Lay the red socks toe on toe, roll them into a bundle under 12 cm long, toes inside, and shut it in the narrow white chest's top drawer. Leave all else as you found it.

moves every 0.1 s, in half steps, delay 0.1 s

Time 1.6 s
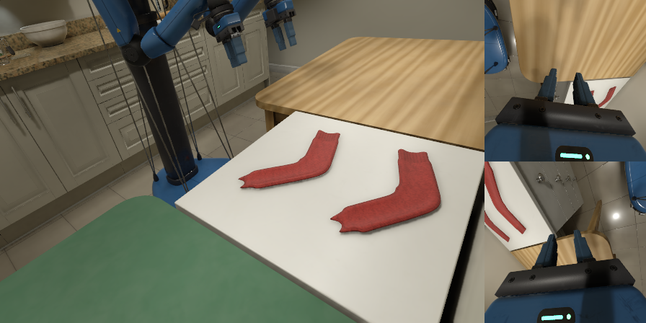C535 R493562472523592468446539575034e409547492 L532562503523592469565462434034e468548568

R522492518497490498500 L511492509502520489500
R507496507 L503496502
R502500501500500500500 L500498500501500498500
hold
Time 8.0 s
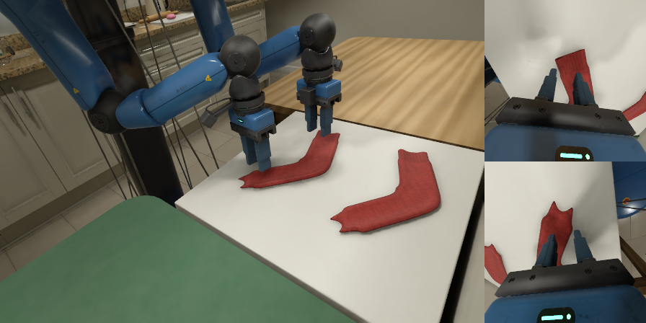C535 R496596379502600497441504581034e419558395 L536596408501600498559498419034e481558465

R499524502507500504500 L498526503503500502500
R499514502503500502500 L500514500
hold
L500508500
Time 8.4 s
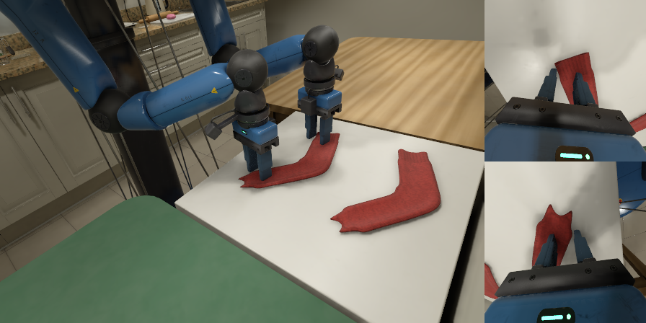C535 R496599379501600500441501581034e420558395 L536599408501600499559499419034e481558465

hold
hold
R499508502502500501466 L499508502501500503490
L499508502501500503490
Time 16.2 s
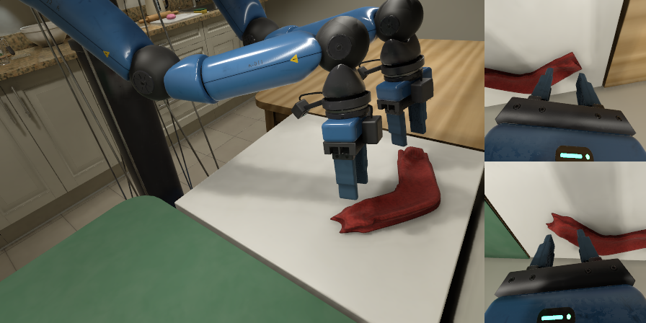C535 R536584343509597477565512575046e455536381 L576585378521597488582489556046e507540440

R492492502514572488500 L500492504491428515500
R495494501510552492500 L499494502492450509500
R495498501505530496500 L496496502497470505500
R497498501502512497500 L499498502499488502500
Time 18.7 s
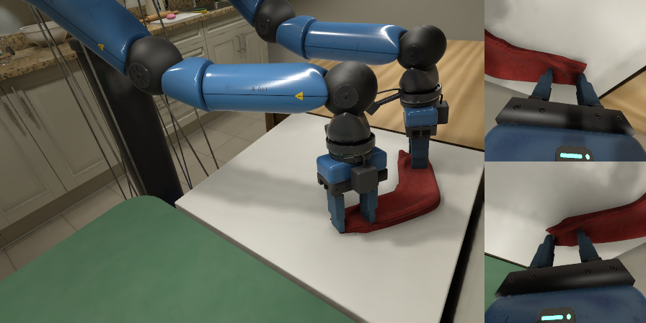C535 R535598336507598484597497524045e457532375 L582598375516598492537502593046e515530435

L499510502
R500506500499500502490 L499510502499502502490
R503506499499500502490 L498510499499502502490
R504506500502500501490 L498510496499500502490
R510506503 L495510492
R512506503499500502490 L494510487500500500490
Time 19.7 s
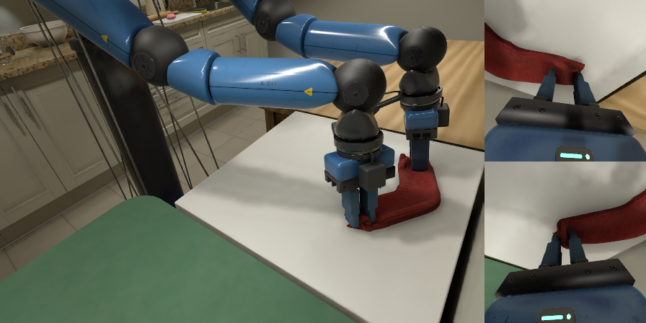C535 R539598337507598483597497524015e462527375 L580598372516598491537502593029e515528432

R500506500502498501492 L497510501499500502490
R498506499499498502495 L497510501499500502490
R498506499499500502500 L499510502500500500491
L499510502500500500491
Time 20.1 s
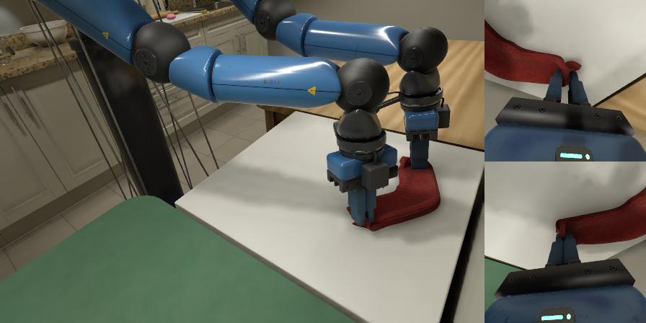C535 R539598337507598483597497524005e462527375 L580598371516598491537503593011e515528432

L499510502501500503495
L499510502501500503495
R500506500500500500490
L499510502
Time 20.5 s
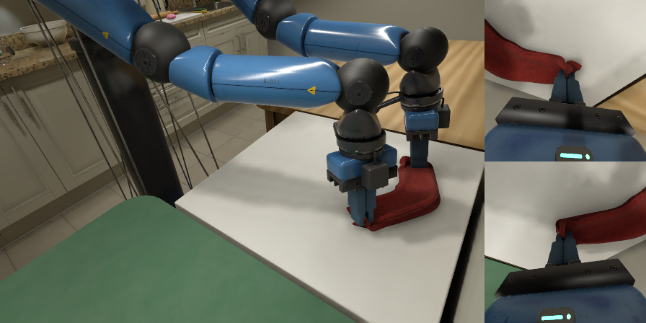C535 R539598337507598484597497524005e461527375 L580598371515598491538503593006e515528432

hold
R496506502 L495510504
R482502510501498503500 L481506517502498501500
R465498524501496503500 L462502533502496501500
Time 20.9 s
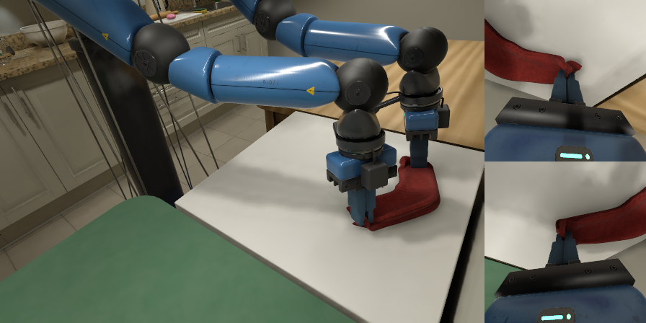C535 R539598338508598484597497524004e459530376 L579598372515598491537503593006e513531434

R452498534500494500500 L443500545500494500500
R443498541500492500500 L433500551500492500500
R440498543499492502500 L431502554502492501500
R441500544501492503500 L432502553502492501500
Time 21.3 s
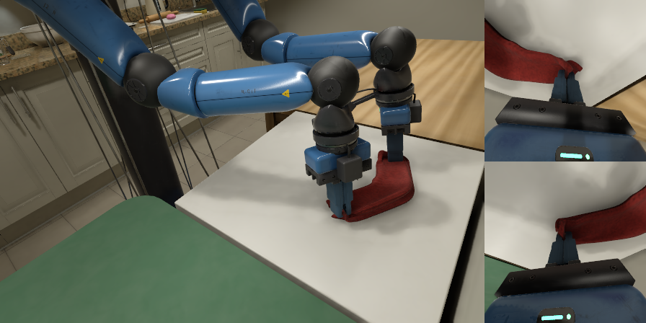C535 R528597345508598484596497529004e446543382 L567597381516598491533503594006e501546445

R450502538502494501500 L440502546502494501500
R459498529500496500500 L451502539499496502500
R483480518500496504500 L471502522492496505500
R507460511499498506500 L490502508484498507500
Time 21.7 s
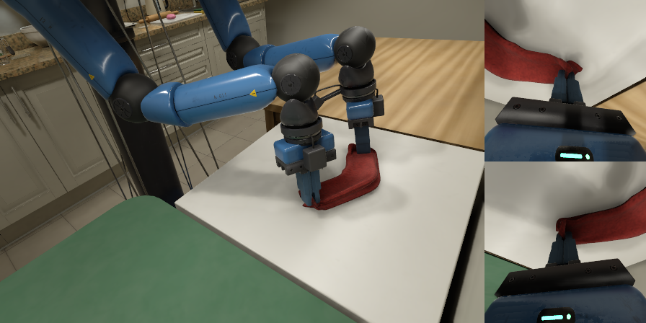C535 R519597352509598484595497532004e438549386 L557597390516598492529503596006e493552452

R529448510498500508500 L499502502476500509500
R540454515498500508500 L500500500472500509500
R546468516497500510500 L499498502470500508500
R550484518497500510500 L499496502470500508500
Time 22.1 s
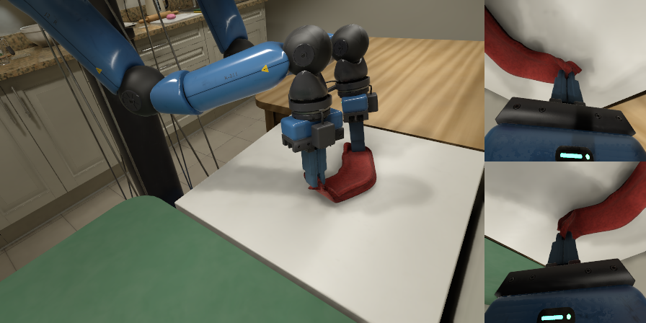C535 R525587355503598483594503533004e449542386 L555597390510596473528523593006e490555460

R551498516497500510500 L499496502472500509500
R548512517497498510500 L500496500474500508500
R543524514496500507500 L500498500484500504500
R534528513497500505525
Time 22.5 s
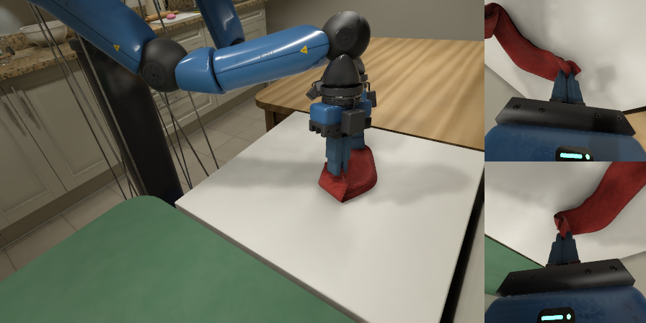C535 R536588359495598480594512533004e462530387 L555597391505589454526543587006e489557464

R517518507
R503504502
R500500500
hold
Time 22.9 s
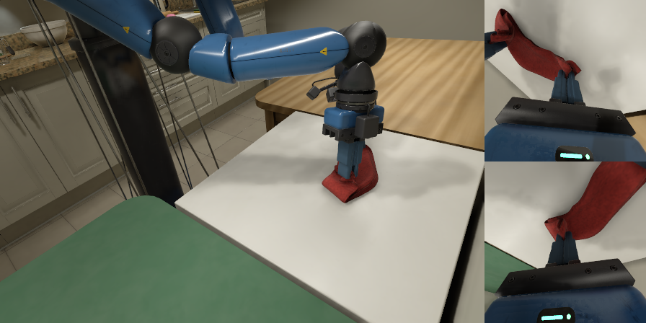C535 R539591360493597479594514533016e465527387 L555597391504588454526544586006e489557464

hold
R500494500
R498470499501500494500
R492446498505500487500
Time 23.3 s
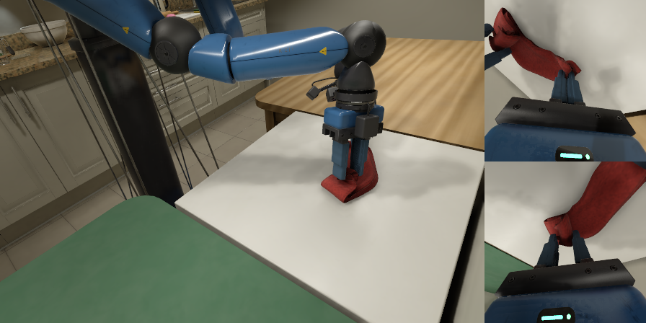C535 R539590360494598479594513533029e464529387 L555597391504588454526544586006e489557464

R465444496507500483500 L500498500
R439452494505500484500
R414466496494500487500
R398478495483500490500
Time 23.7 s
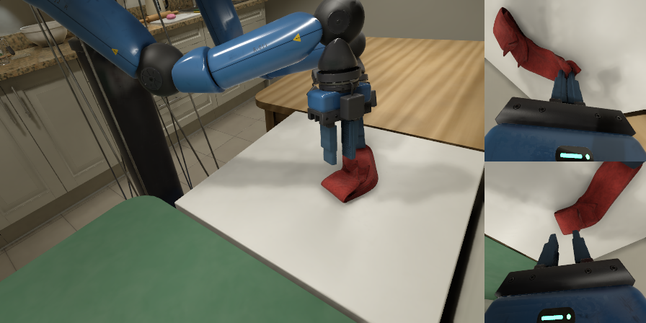C535 R530578359506598482594500533029e449543388 L555596391504588454526544586006e489557464

R397488497476500493500
R406494498474500494500
R440498499481500496500
R477500500
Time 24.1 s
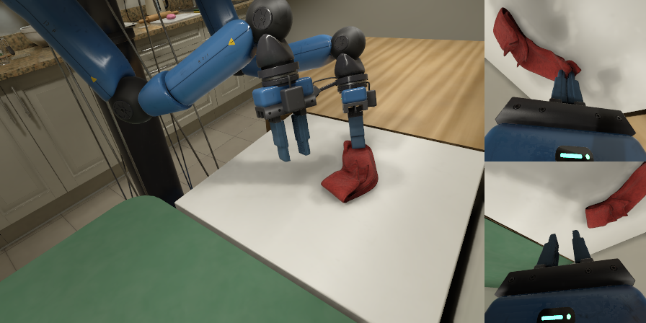C535 R511575359512594468594499534029e433553392 L555596391504588454526544586006e489557464

hold
hold
hold
hold
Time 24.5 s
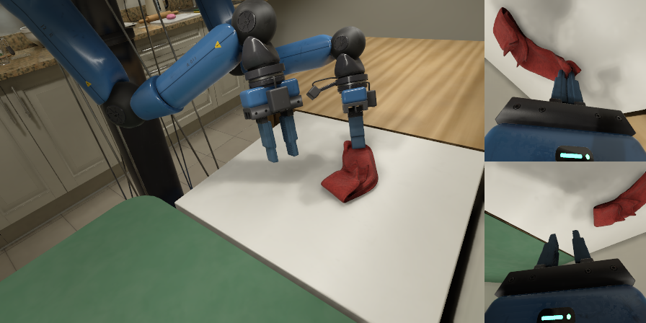C535 R509576359512593465594500533029e430554393 L556597391504588454526544586006e489557464

hold
L497500501
hold
hold
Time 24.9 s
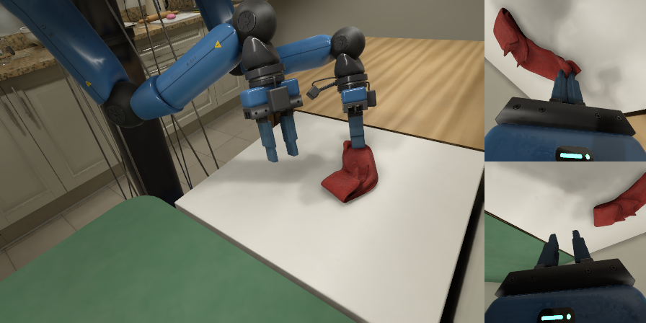C535 R508576359512593465594500533029e430554393 L555596391505588454526544586006e488557464

hold
R485500494498496499530 L495480485512506495500
R469500486495490497500 L491460469526512492500
R442498473491478492500 L484448453535520488500
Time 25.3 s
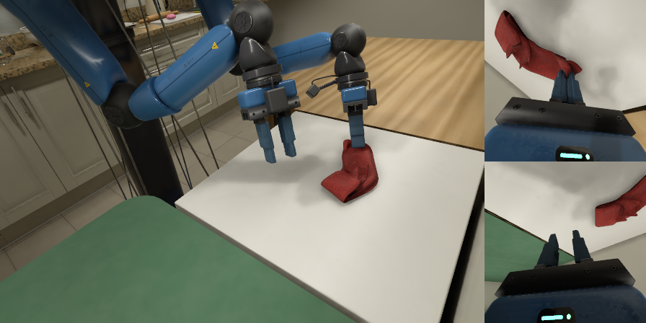C535 R505576357514592464593500537037e426556393 L554592388506592462531535588006e491555460

R417496460489468491500 L476444442537526485500
R400496452486462489500 L470446433535532481500
R394496451483460490500 L466454429533536480500
R398496456485462491500 L461464428531540479500
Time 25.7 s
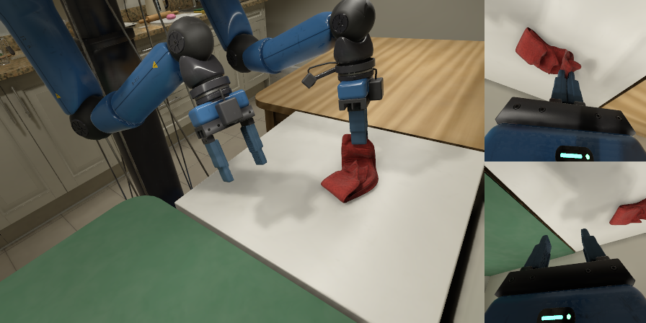C535 R485575348532586461579498561059e400561397 L548581373513598486554505584006e495547443

R411496461486466492500 L455476431527544479500
R435496473488476493500 L448496439523546477500
R461496484493486496500 L444514446521548476500
R483498493496494500500 L448524455519546476500
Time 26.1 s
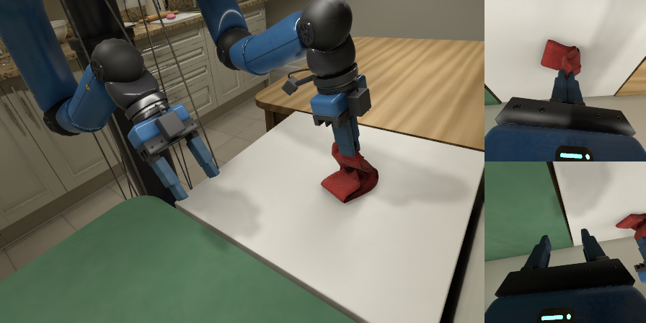C535 R470574341545581462566499575059e386561406 L537580359527596498578479559005e488543431

R497500498 L456528465515538479500
L460534474512528479500
L462536482510522480500
L466536487507518481500
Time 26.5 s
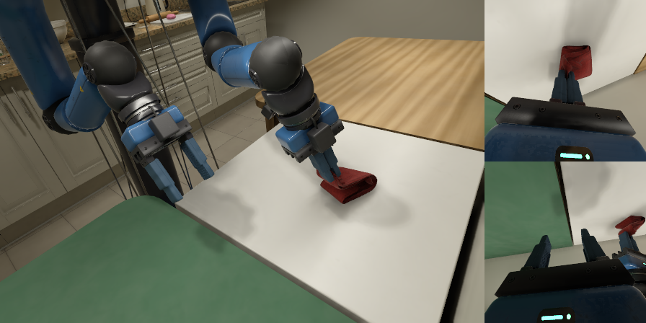C535 R469574341544581461565500576059e385561407 L528587353542591500585461536005e480543430

L473532491505514484521
L484518495503508490500
hold
hold
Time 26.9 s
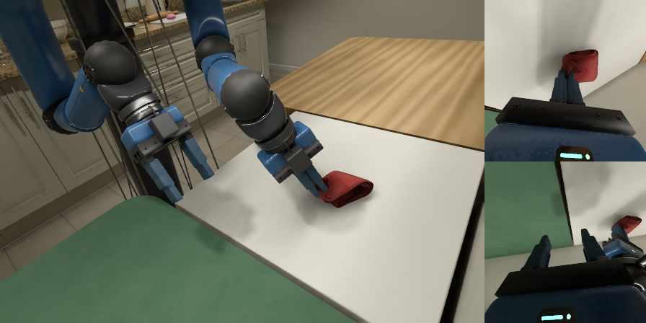C535 R469574341544581461565500576059e385561407 L524591352550587499583453529010e477545430

hold
hold
hold
hold
L498498499499500502500
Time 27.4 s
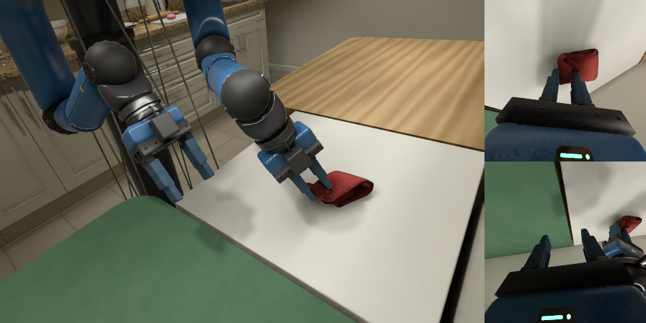C535 R469574341544581461565500576059e385561407 L524591352549587499583453529026e477545430

L497486498498500508500
L496470500495500516540
L500454507489496526540
L508448521485490537540
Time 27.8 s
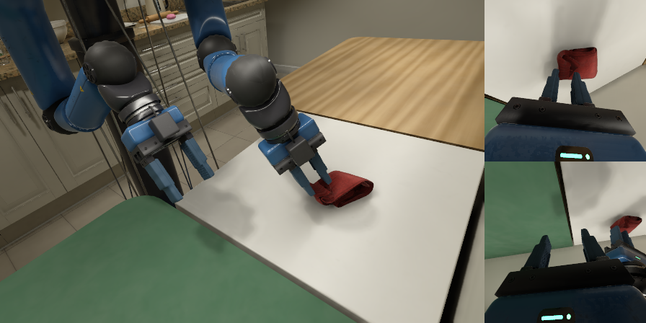C535 R469574341544581461565500576059e385561407 L523585352539592495588465532026e479545431

L532464544482478543540
L550486560481470540540
L545498554484474530537
L530498536490482520500
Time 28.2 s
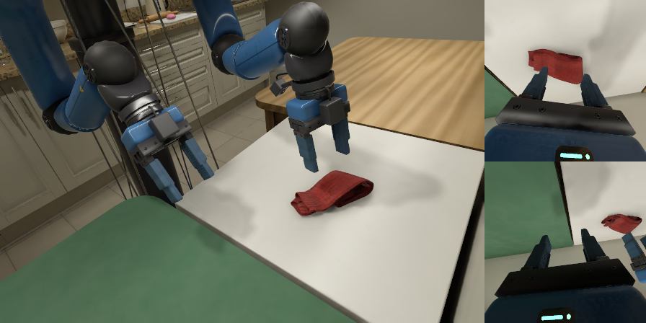C535 R469574341544581461565500576059e385561407 L532581363513598486586496551076e488547438

L513498517497492510500
hold
L500500500
hold
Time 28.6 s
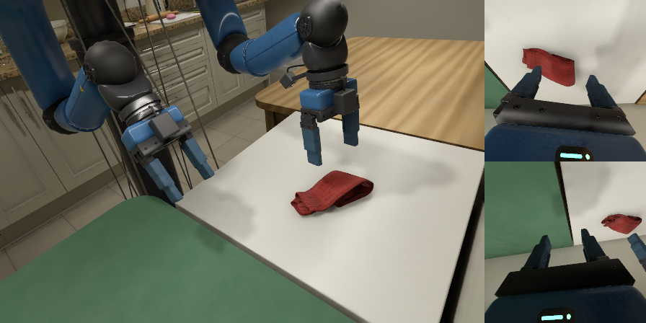C535 R469574341544581461565500576059e385561407 L533580365509598485584500554087e490547439

hold
hold
hold
hold
L504514486
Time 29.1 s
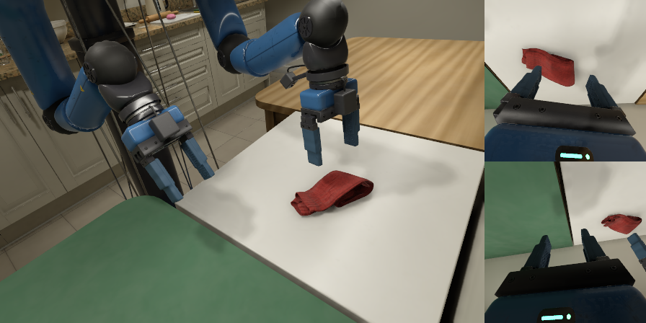C535 R469574341544581461565500576059e385561407 L533581365509598485584500554087e490547439

L507530472
L511540465
L511546465
L507544476
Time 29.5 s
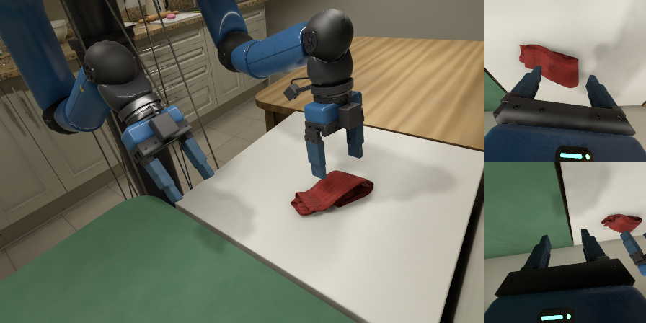C535 R469574341544581461566500576059e385561407 L535588359509599486584500554087e491544435

L503540488
L502536497
L500532500
L499520502
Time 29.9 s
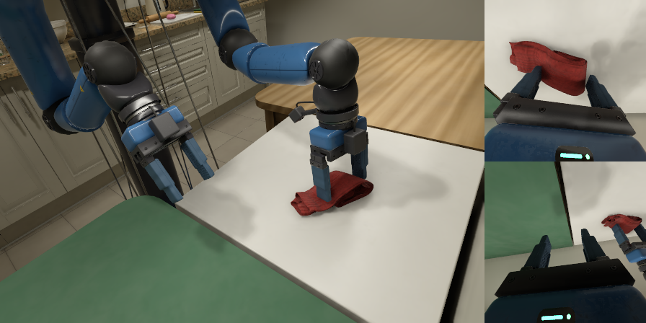C535 R469574341544581461565500576059e385561407 L536597356509599486584500554087e491544434

hold
hold
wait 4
L500502500500500500460
L500502500500500500460
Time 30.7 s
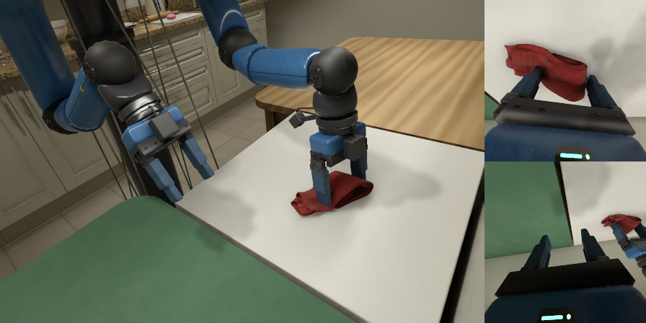C535 R469574341544581461565500576059e385561407 L536598356509598485584501554087e491544435

L499502502501500498460
hold
L501502503502498501490
L502502501502498501490
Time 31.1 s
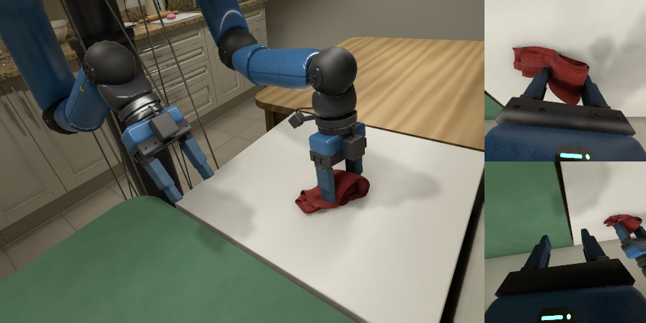C535 R469574341544581461566500576059e385561407 L536598356509598485584501554048e491544435

L502502501501500498490
L500502500501500498490
L499502502500500500490
L499502502500500500490
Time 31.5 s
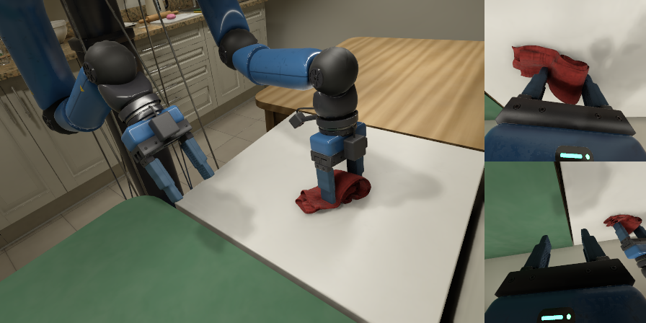C535 R469574341544581461565500576059e385561407 L536598356509598485584500554058e491544434

L501502503501500498490
R500500500 L502502501501500498490
L500502500500500500490
L499502502502500501490
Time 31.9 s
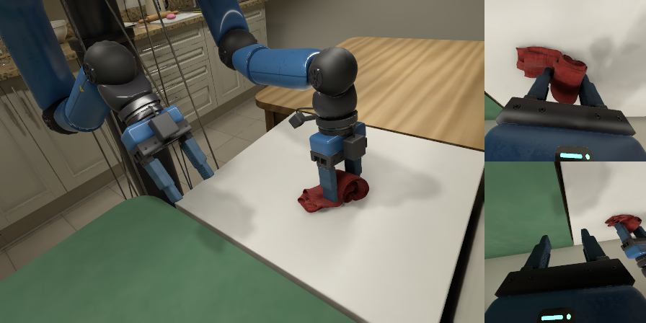C535 R469574341544581461565500576059e385561407 L536598356509598485584500554048e491544435

L499502502502500501490
L499502502500500500490
L500502500500500500490
L500502500500500500490
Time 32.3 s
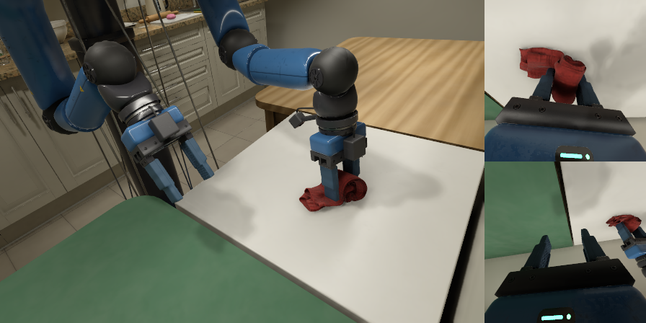C535 R469574341544581461565500576059e385561407 L536598356509598485584500554044e492544434

L499502502501500498490
L501502503501500498490
L499502502500500500490
L499502502500500500490
hold
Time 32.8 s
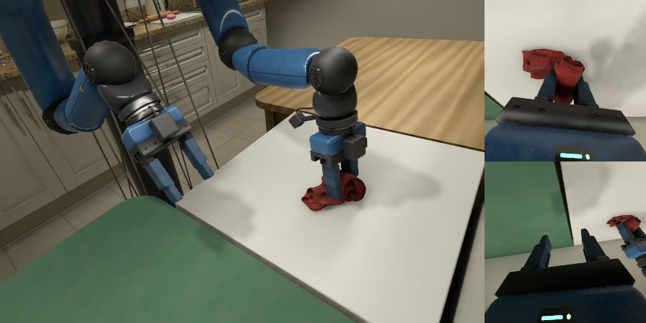C535 R469574341544581461565500576059e385561407 L536598356510598485584500554034e491544435

hold
L501502503502500501490
L501504503502500501490
L500504500500500500490
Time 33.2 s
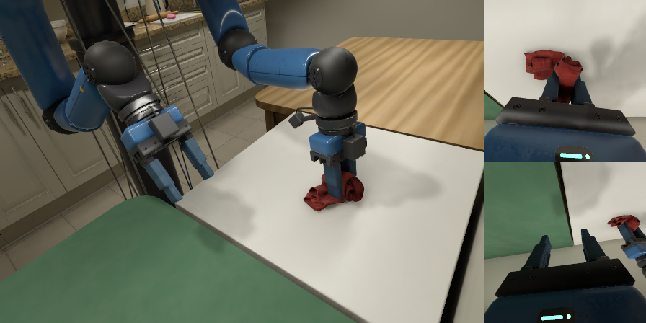C535 R469574341544581461565500576059e385561407 L536598356509598485584500554026e491544435

hold
L501502503500500500490
L501502503503500499490
L499504502503500499490
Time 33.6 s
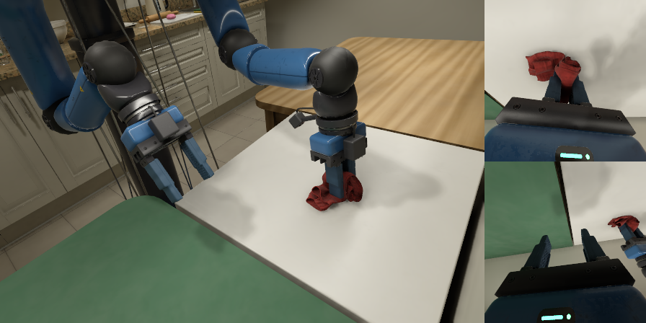C535 R469574341544581461565500576059e385561407 L536598356509598485584500554020e492544434

L499502502500500500491
L499498502500500500491
L499490502500500500491
L499472502
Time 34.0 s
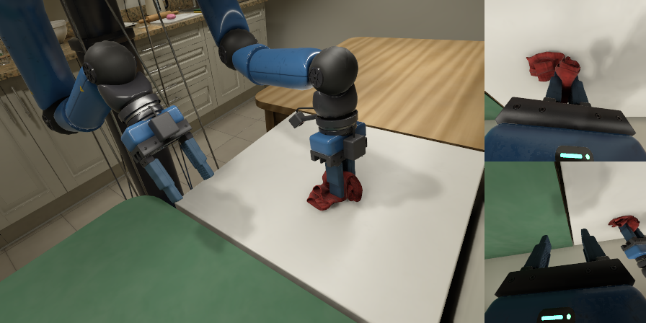C535 R469574341544581461565500576059e385561407 L536597356509598485584500554017e491544435

L499454502
L487438513499492497500
L466428531494478494500
L455430541492470493500
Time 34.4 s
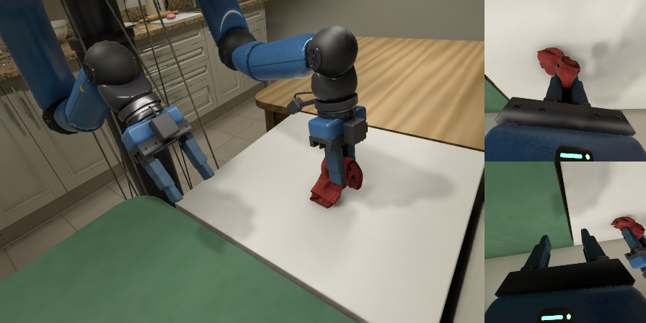C535 R469574341544581461565500576059e385561407 L534586358512598484581500558017e488547438

L451438543492468493500
L461454535494474494500
L475470522496482495500
L488484512498488499500
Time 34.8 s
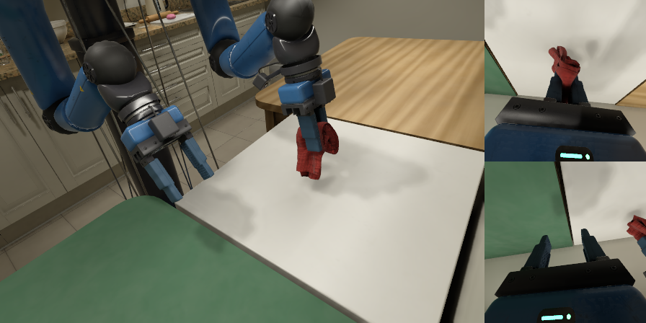C535 R469574341544581461565500576059e385561407 L525574367520596482568500573017e482551443

hold
L497500501
hold
hold
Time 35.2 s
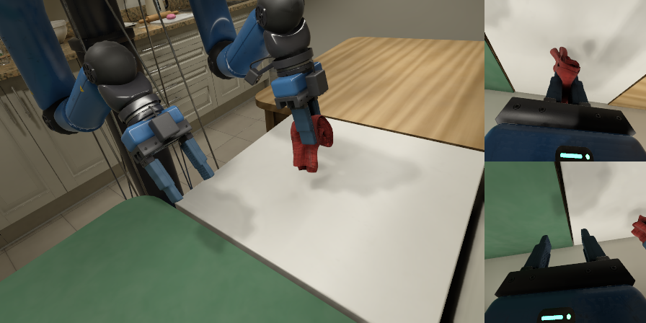C535 R469574341544581461565500576059e385561407 L524573367521596482565500576017e482551444

hold
hold
B498500500
B491500500
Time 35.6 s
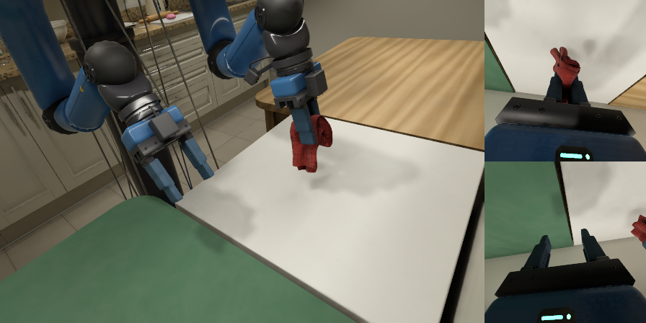C535 R469574341544581461565500576059e385561407 L524573368521596482565500576017e482551444

B479500500
B467500500
B456500500
B447500499
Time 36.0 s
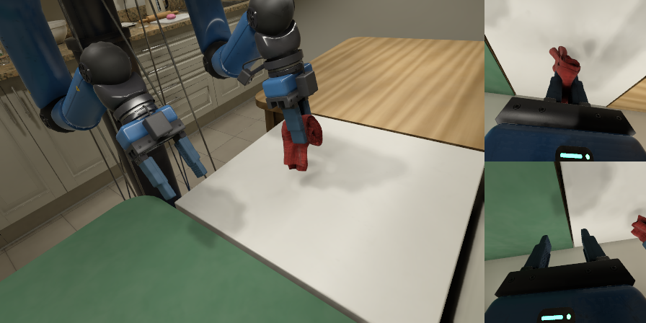C535 R464575346544581462565500576059e379561412 L518574372520596483565500576017e476551449

B441500499
L499498502 B438499500
B437499500
B439500500
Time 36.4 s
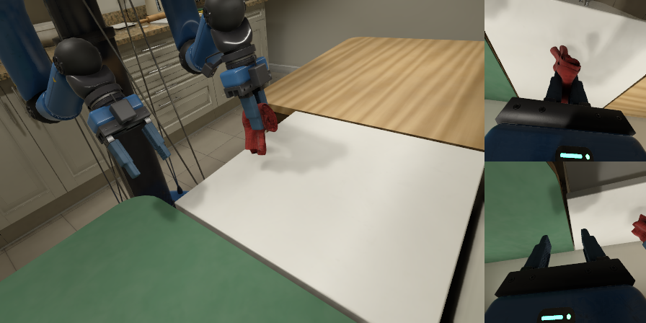C535 R441574365544581461566500575059e354561433 L495573392521596482566500575017e451551470

B443500500
B448500500
B456500499
B466500499
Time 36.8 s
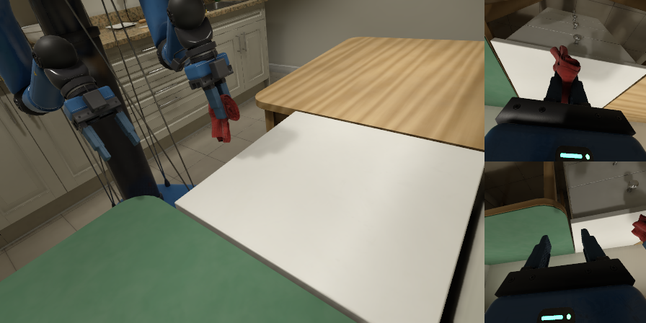C535 R421574382544581461566500575059e336561449 L476573408521596482566500575017e433551485

B478500500
B489500500
hold
hold
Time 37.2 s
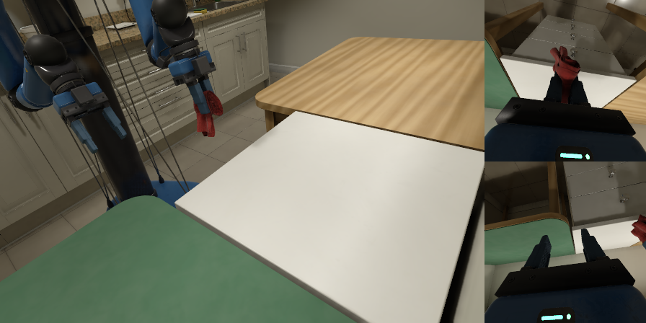C535 R414573387545580461566500575059e331561453 L469573414521596482566500575017e428551489

hold
hold
hold
hold
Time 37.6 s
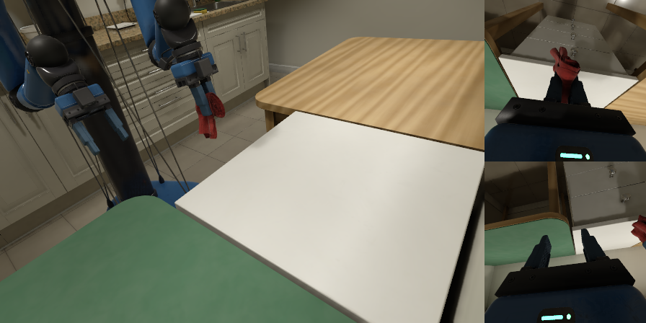C535 R416574386544581461566500575059e332561453 L470573413520596482566500575017e429551489

hold
hold
hold
hold
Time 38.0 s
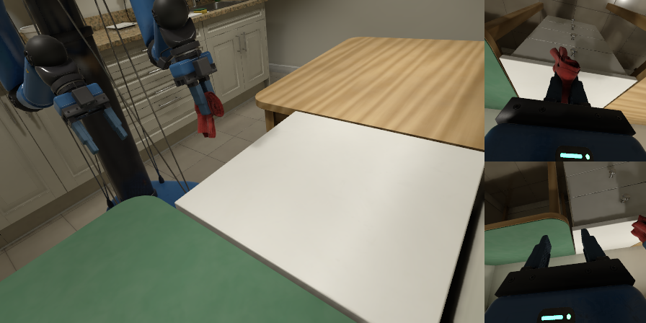C535 R415574387544581461566500575059e331561453 L470573413520596482566500575017e428551489

hold
hold
hold
R524510510498500499500 L509500508
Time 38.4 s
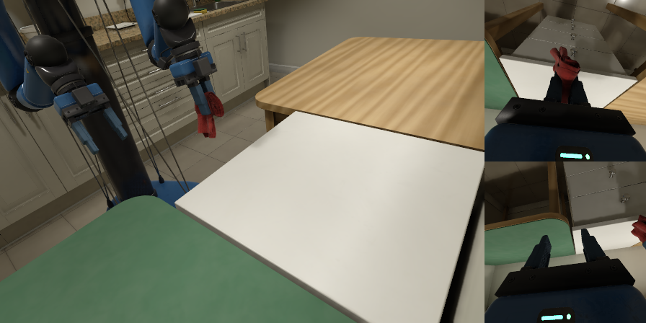C535 R415574387544581461566500575059e331561453 L470573413520596482566500575017e428551489

R551522523498500496500 L520500517
R581534536496500495500 L530500527
R601542545496498495500 L538500534
R611546549495498492500 L543502537
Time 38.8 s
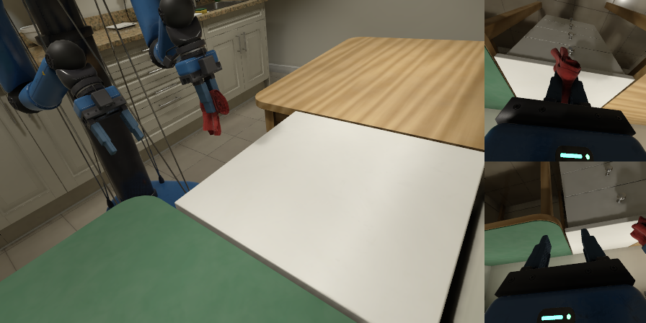C535 R429580392546579459566501575059e335561448 L475573417520596482566500575017e430552492

R612550550495500492500 L543502537
R608556549497500494500 L543502537
R603562546497498494500 L545500538501498498500
R594572541 L546500541
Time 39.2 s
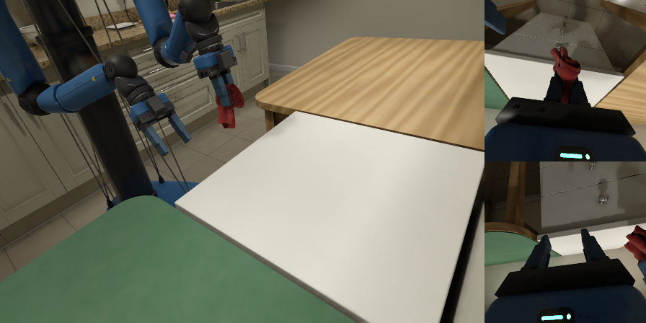C535 R450590402549576457566500575059e345561445 L483574424520596482566500575017e432553495

R588580540 L546500541
R584586538 L547500539
R579586535 L545502538
R563568528 L537502531
